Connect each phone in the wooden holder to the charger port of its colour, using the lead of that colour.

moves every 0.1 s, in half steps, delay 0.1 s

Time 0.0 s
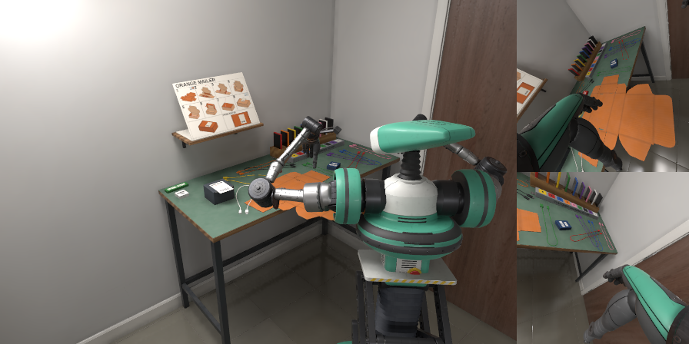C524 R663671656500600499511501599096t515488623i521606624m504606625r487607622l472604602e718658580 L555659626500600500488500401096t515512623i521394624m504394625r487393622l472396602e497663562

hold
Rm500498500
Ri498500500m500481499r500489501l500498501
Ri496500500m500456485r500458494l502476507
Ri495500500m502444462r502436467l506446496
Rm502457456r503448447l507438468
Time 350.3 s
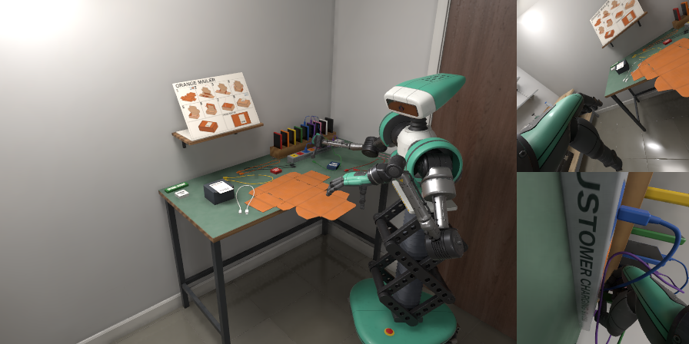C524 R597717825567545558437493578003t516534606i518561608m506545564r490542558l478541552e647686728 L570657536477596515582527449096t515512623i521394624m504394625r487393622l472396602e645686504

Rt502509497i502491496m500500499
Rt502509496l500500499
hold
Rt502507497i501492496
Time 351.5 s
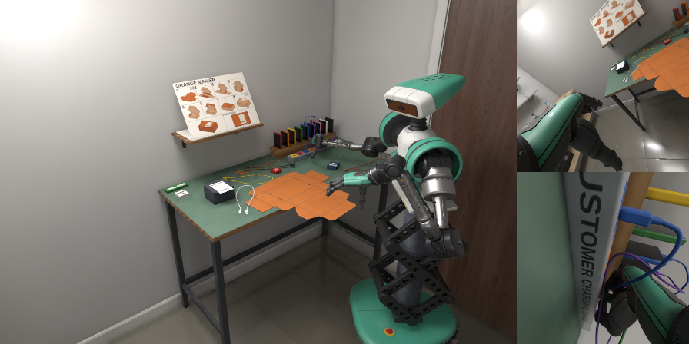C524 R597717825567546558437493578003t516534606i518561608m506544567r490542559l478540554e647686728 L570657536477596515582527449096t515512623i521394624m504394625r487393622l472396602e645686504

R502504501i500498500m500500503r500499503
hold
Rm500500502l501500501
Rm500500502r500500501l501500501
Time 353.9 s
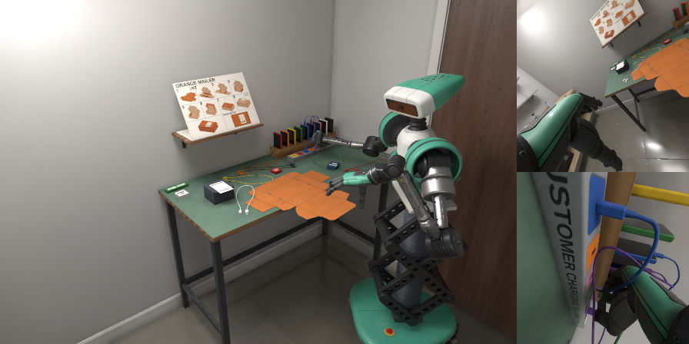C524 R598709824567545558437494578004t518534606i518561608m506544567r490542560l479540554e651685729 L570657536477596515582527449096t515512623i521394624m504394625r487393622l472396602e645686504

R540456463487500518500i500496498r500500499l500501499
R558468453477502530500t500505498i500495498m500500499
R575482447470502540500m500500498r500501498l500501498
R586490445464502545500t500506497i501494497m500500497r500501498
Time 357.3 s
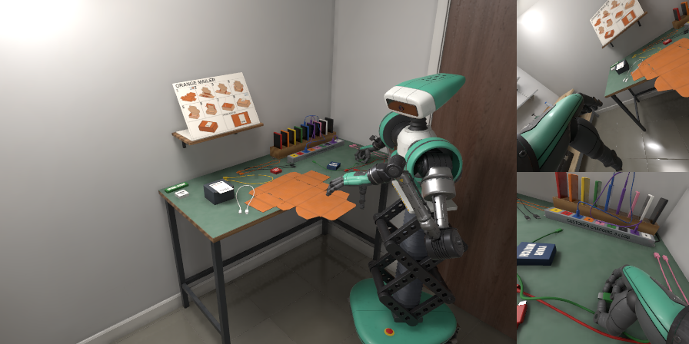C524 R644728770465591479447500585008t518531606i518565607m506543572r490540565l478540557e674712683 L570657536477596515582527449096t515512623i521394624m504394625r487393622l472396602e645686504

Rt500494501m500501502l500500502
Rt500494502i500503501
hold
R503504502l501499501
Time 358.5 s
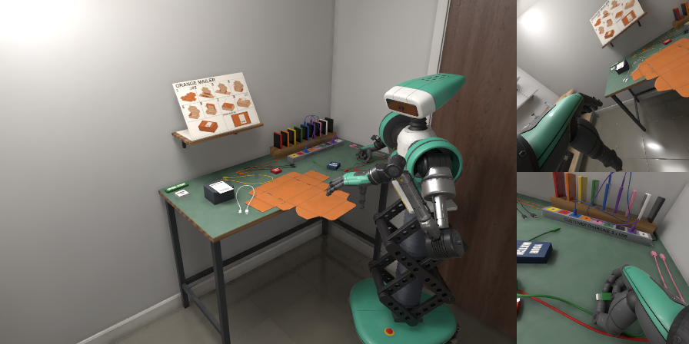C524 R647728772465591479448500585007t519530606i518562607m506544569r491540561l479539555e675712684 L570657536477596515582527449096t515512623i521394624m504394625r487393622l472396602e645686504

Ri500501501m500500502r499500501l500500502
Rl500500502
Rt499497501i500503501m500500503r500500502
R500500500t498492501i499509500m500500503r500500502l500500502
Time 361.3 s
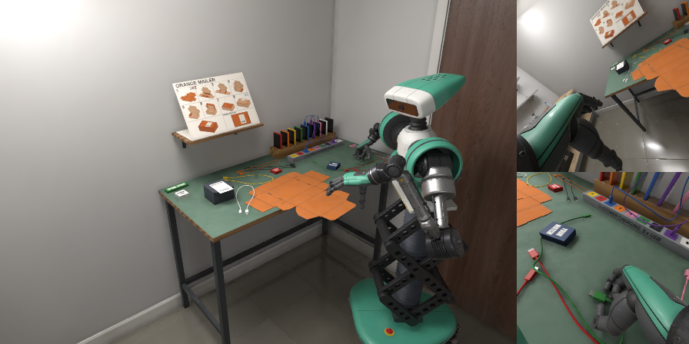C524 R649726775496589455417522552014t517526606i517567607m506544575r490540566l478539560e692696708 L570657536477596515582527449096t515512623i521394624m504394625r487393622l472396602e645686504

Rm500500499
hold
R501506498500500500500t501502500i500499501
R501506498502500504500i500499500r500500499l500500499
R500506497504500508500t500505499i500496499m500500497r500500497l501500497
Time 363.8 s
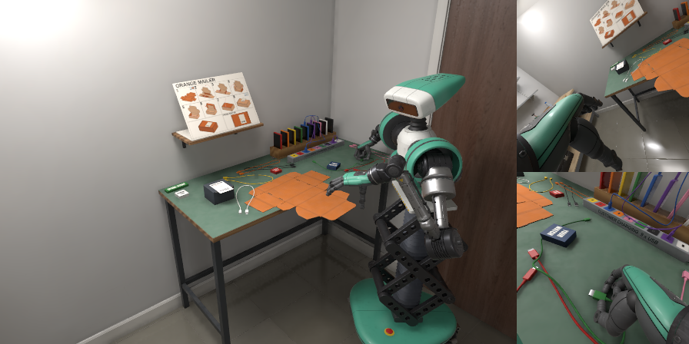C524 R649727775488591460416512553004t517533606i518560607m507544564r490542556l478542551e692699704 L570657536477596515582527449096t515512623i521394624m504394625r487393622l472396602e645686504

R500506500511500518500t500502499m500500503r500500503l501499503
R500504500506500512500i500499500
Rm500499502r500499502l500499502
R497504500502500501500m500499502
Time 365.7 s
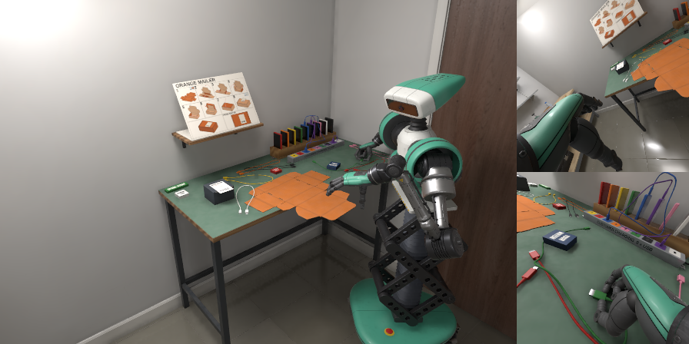C524 R649728775478592466415500553004t518533606i519560607m507545563r490542556l478541551e691701700 L570657536477596515582527449096t515512623i521394624m504394625r487393622l472396602e645686504

R500496500
R500492500t501510496i501491496
R500484500t501506497i500494497
R500480500t501505498i500495498
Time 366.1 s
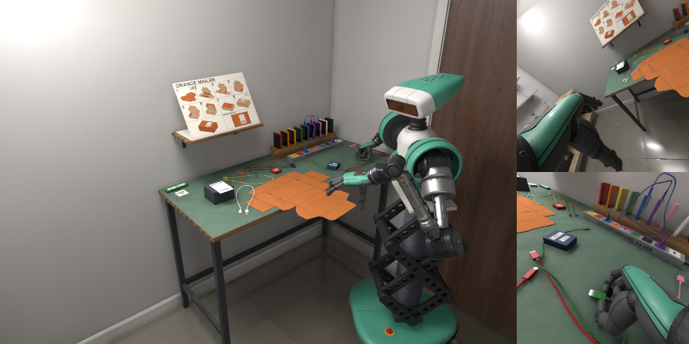C524 R649727775478592466415500553004t518533606i519560608m507545563r489543556l478542551e691701701 L570657536477596515582527449096t515512623i521394624m504394625r487393622l472396602e645686504

R500486500
R500494500
hold
hold
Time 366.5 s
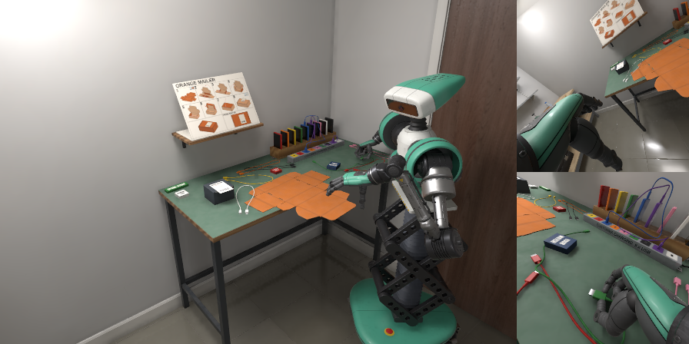C524 R649724775478592466415499553004t518533606i518560608m507545563r489543556l478542551e691701701 L570657536477596515582527449096t515512623i521394624m504394625r487393622l472396602e645686504

R501484498
R502466497
R504442491501500498500
R504428485504500495500
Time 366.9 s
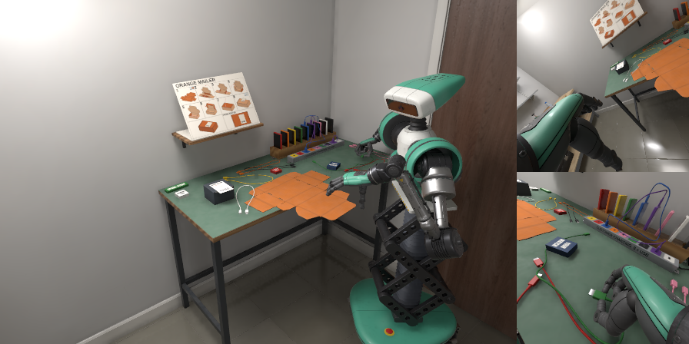C524 R649718774479592467415500553004t518533606i518560608m507545563r489543556l478542551e692700702 L570657536477596515582527449096t515512623i521394624m504394625r487393622l472396602e645686504

R487426488517502488500t500505497
R465436494528504479500t500506497
R440452503537504470500t500507496i501494497
R426462512544506465500t501506497
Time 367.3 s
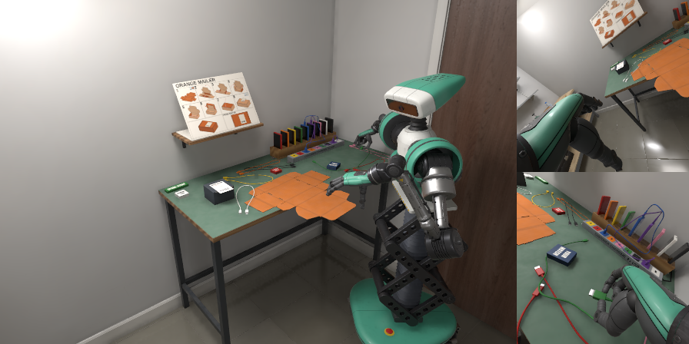C524 R643705774492598485417502555004t518533606i518560608m507545563r489543556l478542551e694698703 L570657536477596515582527449096t515512623i521394624m504394625r487393622l472396602e645686504

R419468514548506463500t500504498i500496498
R419470514548506463500t501505498
R421470515549506464500t501506497i501495498
R421470515549506464500t501505498
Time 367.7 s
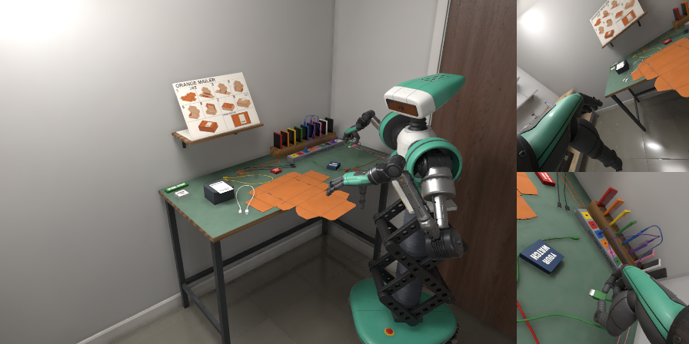C524 R627698778519596519420504560004t518533606i518560608m507545563r489543556l478542551e694693711 L570657536477596515582527449096t515512623i521394624m504394625r487393622l472396602e645686504

R421472515549506464500t500506497
R420474517548506463500t500507497i501494497
R420476517548506463500t500506497
R420476517548506463500t501505498i501496498
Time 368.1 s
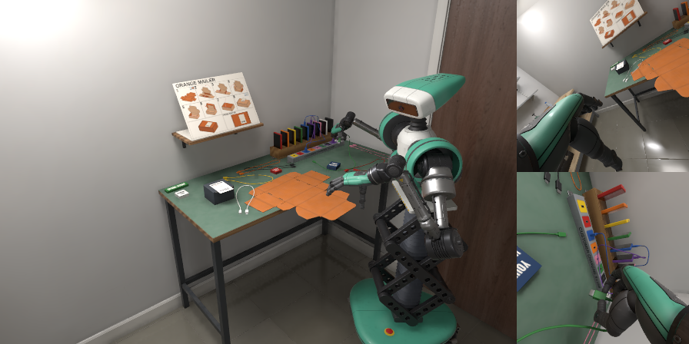C524 R611692783544576548424504565004t517533606i518560608m507545563r489543556l478542551e686682727 L570657536477596515582527449096t515512623i521394624m504394625r487393622l472396602e645686504

R422476517546504465500t501504498
R431478515544504468500t501505498
R448484513532504477500
R467488508521502486500m500500501
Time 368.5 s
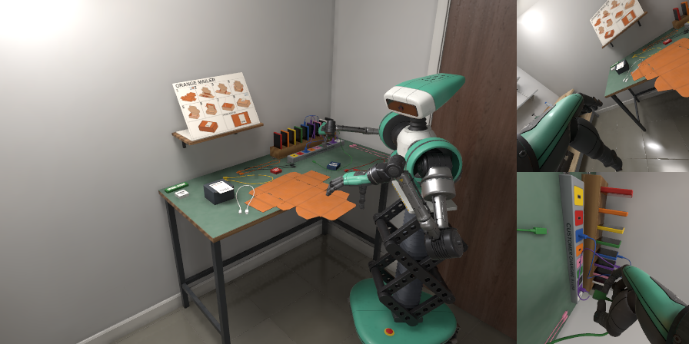C524 R597687787561546565427501568004t518533606i519560608m507545563r489543556l478542551e670665740 L570657536477596515582527449096t515512623i521394624m504394625r487393622l472396602e645686504

R485494504510500493500
Rr500500501
hold
R500500500
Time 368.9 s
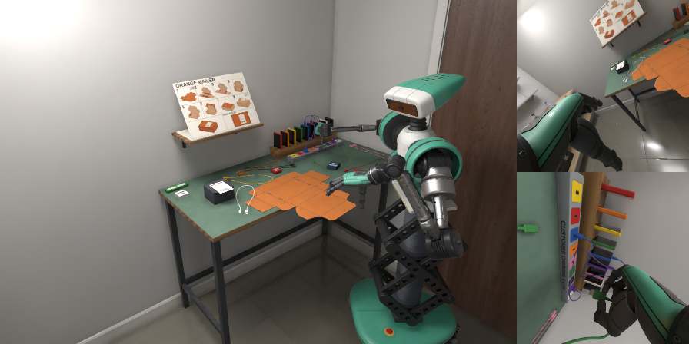C524 R595686787562541567427500568004t518533606i519560608m507545563r490543557l478542551e667662741 L570657536477596515582527449096t515512623i521394624m504394625r487393622l472396602e645686504

hold
hold
B502500497
B509502484
B519504466
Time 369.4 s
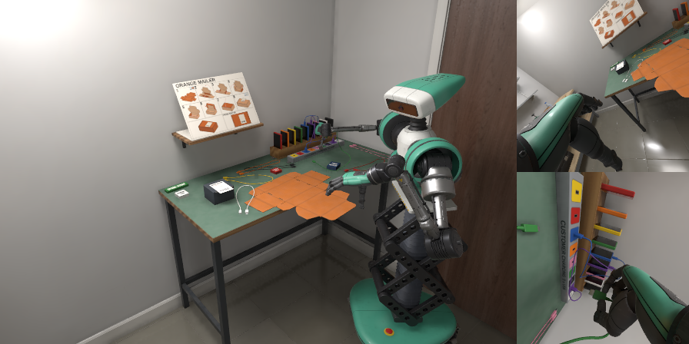C524 R598685788563541566428500569004t518533606i519560608m507545563r490543557l478542551e668662741 L568657537477596515581528448096t515512623i521394624m504394625r487393622l472396602e642686504

B527505452
B530505448
B527505454
B518504468
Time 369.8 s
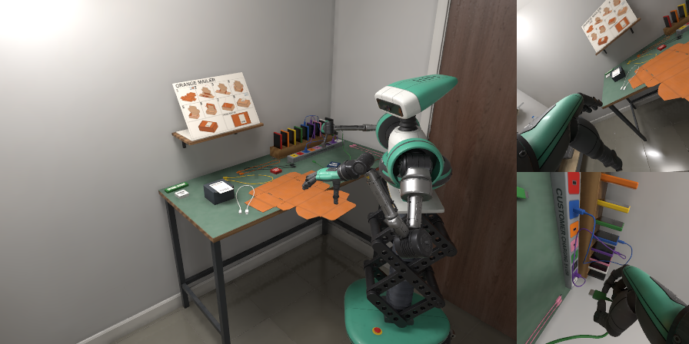C524 R609686795572541556438500579004t518533606i519560608m507545563r490543557l478542551e674662738 L544658551480596518573527437096t515512623i521394624m504394625r487393622l472396602e615686507

hold
hold
hold
hold
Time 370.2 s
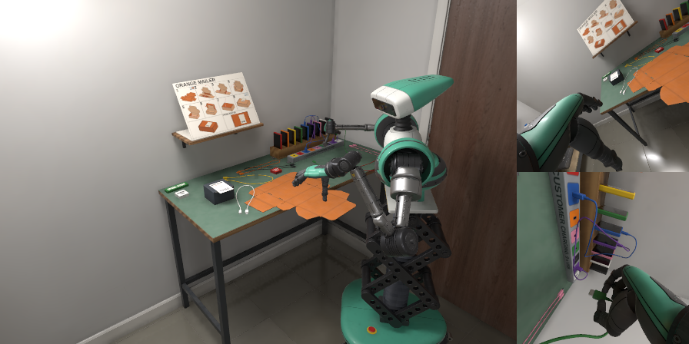C524 R613685796573541555440500580004t518533606i519560608m507545563r490543557l478542551e675662738 L543657553480596519571528435096t515512623i521394624m504394625r487393622l472396602e611686508

hold
hold
hold
hold
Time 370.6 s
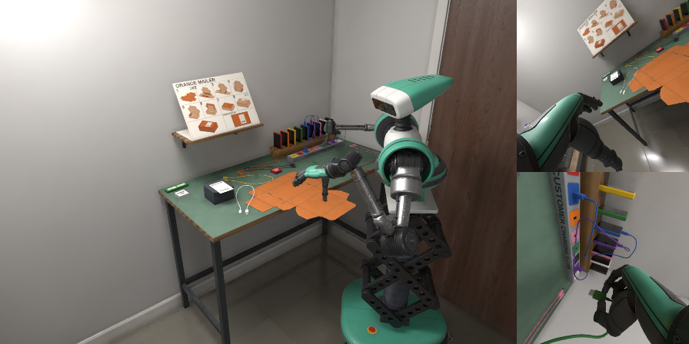C524 R612686796573541555440500580004t518533606i519560608m507545563r490543557l478542551e675662738 L542657553480596519571527435096t515512623i521394624m504394625r487393622l472396602e610686508

R489514524
R473530550
R466536562i500496498
R472534561t500506497i500495498r500500499e458496509
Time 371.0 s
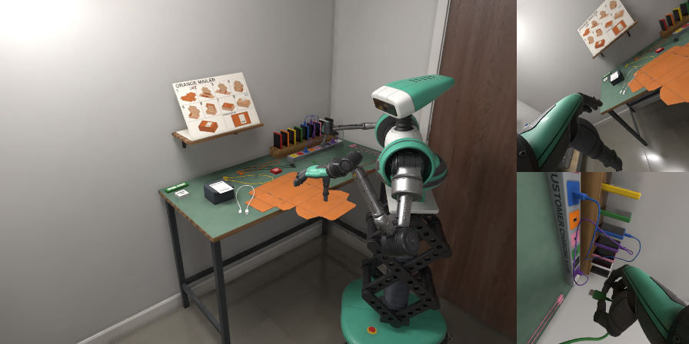C524 R608691804573541554440500580004t518533606i519560608m507545563r490543557l478542551e669656741 L542657553480596519571527435096t515512623i521394624m504394625r487393622l472396602e611686508

R476530559t501507496i501494497e462548494
R470540560t501508496i501493497m500500499e452572484
R462550567t501509495i501492496
R462554561t501510495i501491496r500501500
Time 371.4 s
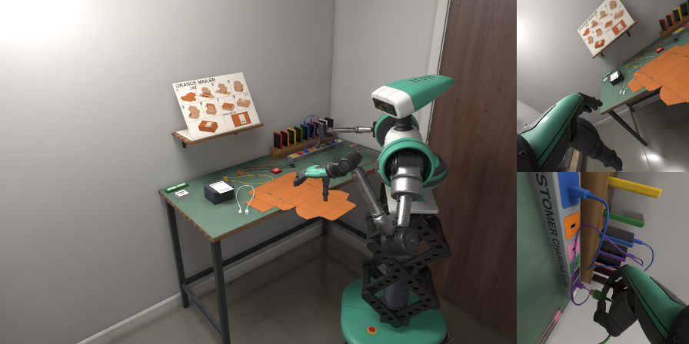C524 R603699818574541554441500581004t518533606i518560608m507545563r490543556l478542551e658668738 L543657553480596519571528435096t515512623i521394624m504394625r487393622l472396602e611686508

R466554545
R477544528
R486532515
R494518508
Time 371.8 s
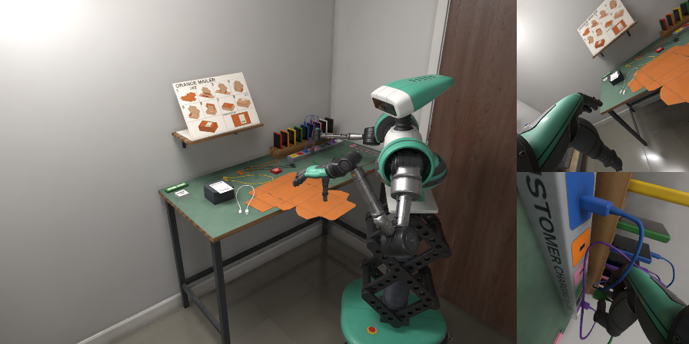C524 R597708824573541554441500580004t518533606i518560608m507545563r490543556l478542551e648674735 L542657553480596519571527435096t515512623i521394624m504394625r487393622l472396602e611686508

Rt500507496i501494497r500500499
R500502500500498500500t500504498i501495498
hold
Rm500500501r500500501
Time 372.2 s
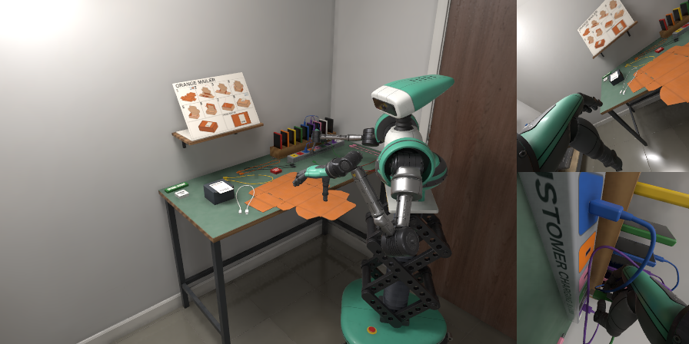C524 R597709825573541555440500580004t518533606i518560608m507545563r490543556l478542551e648674735 L542657553480596519571527435096t515512623i521394624m504394625r487393622l472396602e611686508

R500500500494500501500i501496498
R499506502480498503500l501499501
R500508503478498503500t500504499m500500501r500499501
R502508501m500499502
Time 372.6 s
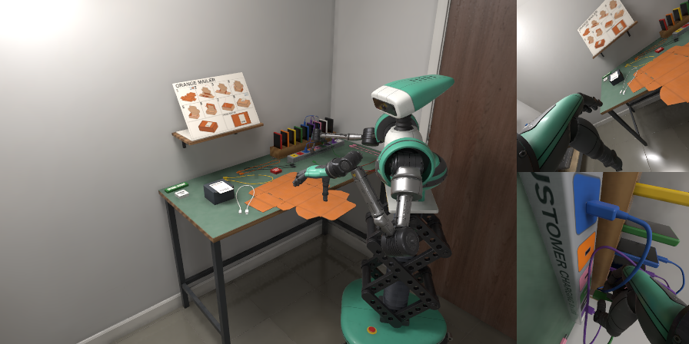C524 R597710825572547551439507579004t518533606i519560608m507545564r490543557l478541552e647673735 L542657553480596519571527435096t515512623i521394624m504394625r487393622l472396602e611686508

R500508500i500497499r500499501l500500501
R500508500r500500501
R500508500t500503498m500500501l500500501
R500508500r500500501
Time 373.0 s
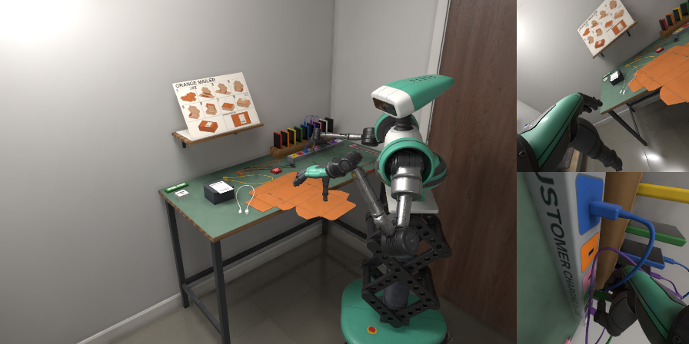C524 R597712825572548551439508579004t518533607i518560608m507544565r490542558l478541553e647674735 L542657553480596519571527435096t515512623i521394624m504394625r487393622l472396602e611686508

Rm500500501
R502504501t501504498i501496498
Ri501495498m500500499r500500499
R498504499t501505498l500500499
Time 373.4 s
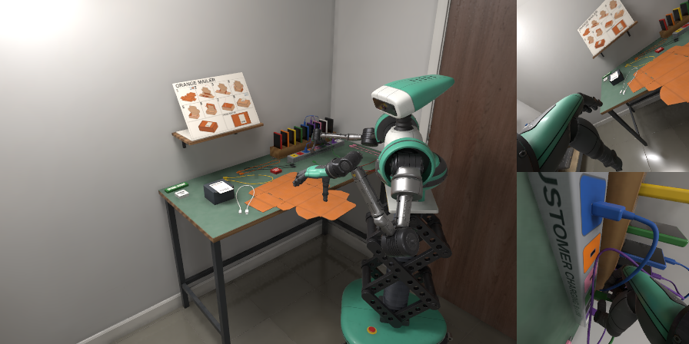C524 R597713825572548551439508579004t517533606i518560608m507544566r490542559l478541553e647674735 L542657553480596519571527435096t515512623i521394624m504394625r487393622l472396602e611686508

Rt501506498i501494498m500501498r500501498
R501504498i501494497m500501498l500501498
Rt501507497i501493497r500501498
hold
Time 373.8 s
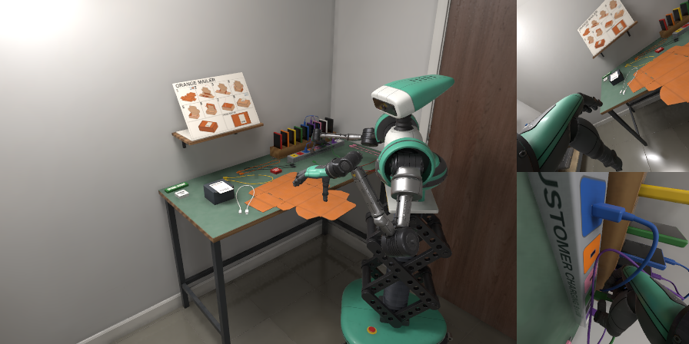C524 R597713825572548551439508579004t517533606i518560608m507545564r490543557l478542551e647674735 L542657553480596519571527435096t515512623i521394624m504394625r487393622l472396602e611686508

Rm500500499
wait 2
R501498498494500508500
R500496497489500514500
R501496498492500511500t501506498i501494498
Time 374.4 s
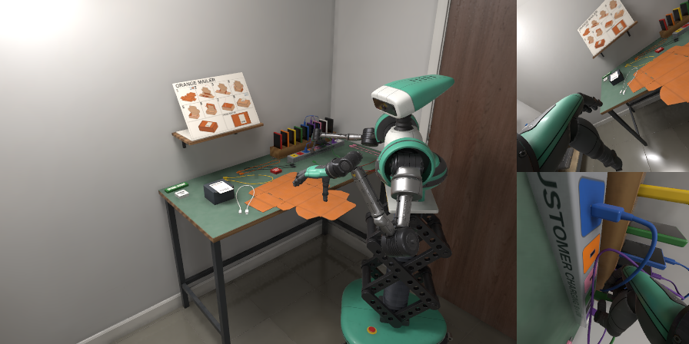C524 R597712825570552549439507579004t518533606i518560608m507545563r490543556l478542551e648673736 L542657553480596519571527435096t515512623i521394624m504394625r487393622l472396602e611686508

R500500497t500504498i501496498
R500504500t500503499m500500502r500499501l501499501
R500506500m500499503r500499502l501499502
R500508500
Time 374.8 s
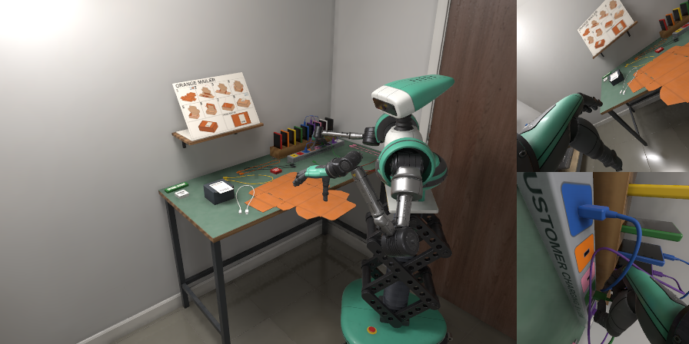C524 R597713825568556548439507579004t517533606i518560608m507545564r490542557l478541551e649673736 L542657553480596519571527435096t515512623i521394624m504394625r487393622l472396602e611686508

R500510500t501505498
R498508499i501495498
Rt501506498m500501498r499501499l500501499
R500502500t501506497i501494497
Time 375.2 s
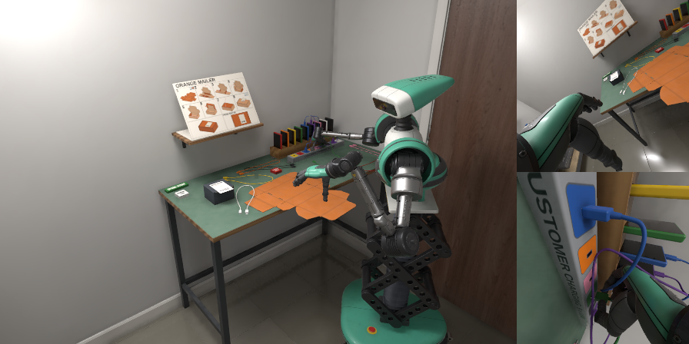C524 R597714824568556548439507579004t517533606i518560608m507544566r490542558l479541553e648674735 L542657553480596519571527435096t515512623i521394624m504394625r487393622l472396602e611686508

R503502502t501507497i501493497m500501498r500501498
Rl500500499
R500502500m500500499
hold
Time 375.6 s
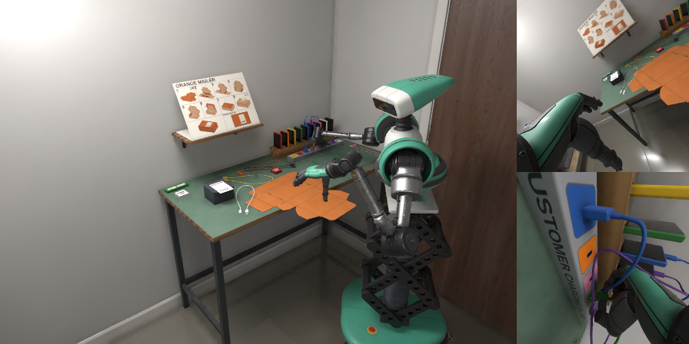C524 R597714824568556548439507579004t517533606i518560608m507545563r490543556l478542551e648674735 L542657553480596519571527435096t515512623i521394624m504394625r487393622l472396602e611686508

hold
hold
hold
hold
hold
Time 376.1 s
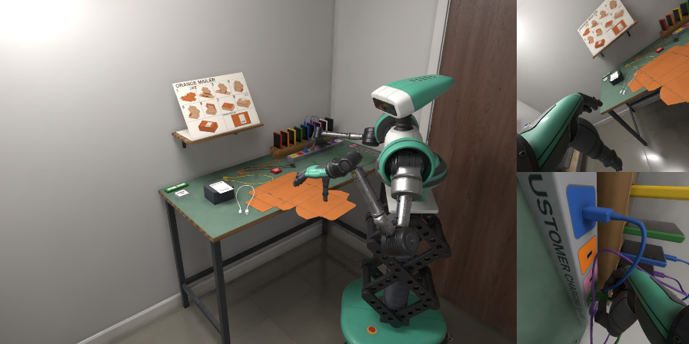C524 R597714824568556548439507579004t517533606i518560608m507545563r490543556l478541551e648674735 L542657553480596519571527435096t515512623i521394624m504394625r487393622l472396602e611686508

R510488490
R521474478500502500500
R533466472501506506500
R544466471502514514500
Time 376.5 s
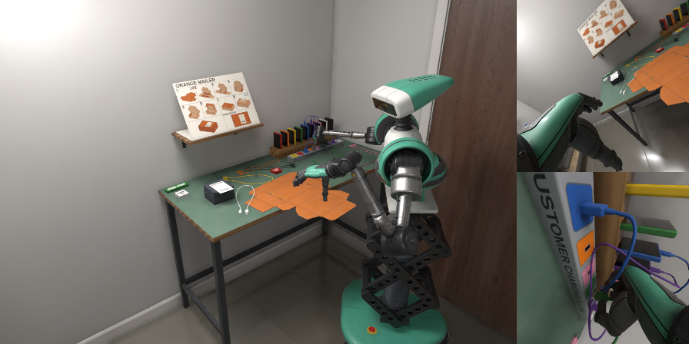C524 R600710821568557547440506579004t517533606i518560608m507545563r490543556l478541551e656671737 L542657553480596519571527435096t515512623i521394624m504394625r487393622l472396602e611686508

R556474475505524526500
R565484484507532538500
R570490487506538542500
R571492489508542543500
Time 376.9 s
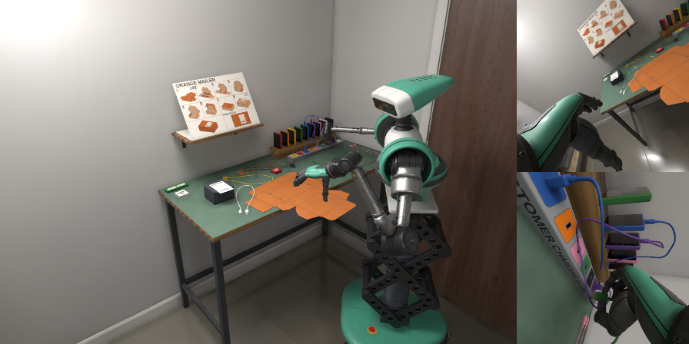C524 R613706816561571536457490590004t517533606i518560608m507545563r490543556l478541551e669668737 L542657553480596519571527435096t515512623i521394624m504394625r487393622l472396602e611686508

R574494488508542543500
R577494488508542543500
R580496487508542543500
R578496489509542544500
